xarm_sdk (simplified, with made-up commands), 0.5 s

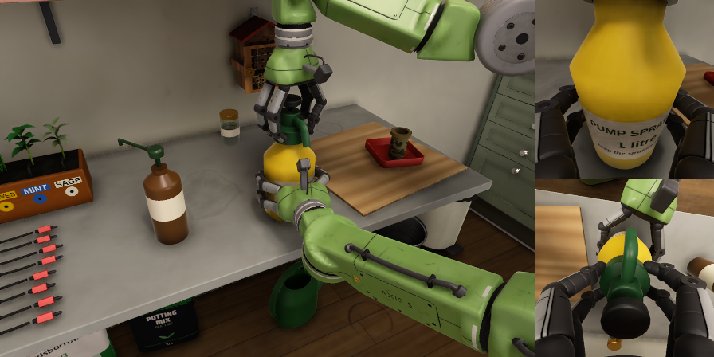R 591 54 190, 0 -1 -100, 16 99 -1, 45, tips 19 -30 146, 18 31 146, -18 32 146, -18 -31 146. L 592 54 73, 83 -53 -19, -53 -85 1, 91, tips 18 55 147, 18 -52 147, -18 -52 147, -18 54 147. Base. Camera 185 495 479, 60 -57 -56, -69 -73 0
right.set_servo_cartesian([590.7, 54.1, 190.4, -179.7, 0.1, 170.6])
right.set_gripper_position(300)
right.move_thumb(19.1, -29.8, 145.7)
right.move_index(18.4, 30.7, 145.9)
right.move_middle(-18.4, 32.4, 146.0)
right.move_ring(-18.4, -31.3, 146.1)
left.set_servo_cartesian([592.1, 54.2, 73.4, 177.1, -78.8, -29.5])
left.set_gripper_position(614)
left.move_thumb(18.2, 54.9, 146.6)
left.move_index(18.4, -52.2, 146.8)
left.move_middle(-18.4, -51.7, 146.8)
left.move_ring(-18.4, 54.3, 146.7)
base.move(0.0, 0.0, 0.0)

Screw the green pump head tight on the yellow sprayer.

right.set_servo_cartesian([591.4, 54.9, 191.3, -180.0, 0.5, 119.8])
right.set_gripper_position(200)
right.move_thumb(18.4, 1.4, 132.3)
right.move_index(18.4, -14.9, 123.5)
right.move_middle(-18.4, -15.6, 122.7)
right.move_ring(-18.4, 14.6, 123.0)
left.set_servo_cartesian([591.8, 54.2, 72.5, 179.5, -78.7, -31.5])
left.set_gripper_position(515)
left.move_thumb(18.0, 21.0, 143.6)
left.move_index(19.4, 0.9, 132.8)
left.move_middle(-17.4, 3.4, 132.8)
left.move_ring(-17.4, -6.6, 131.7)
